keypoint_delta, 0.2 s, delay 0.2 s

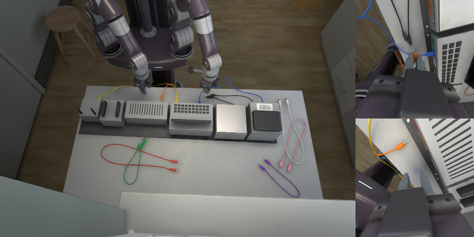R -182 1042 631, 0 100 0, -43 0 -90, 30. L 125 1033 616, 0 100 0, -47 0 -88, 10. Base. Camera 1139, -2 91 41, 100 2 0

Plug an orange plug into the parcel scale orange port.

R552500496487500505514500496 L500500500502500505497500496 B500500500
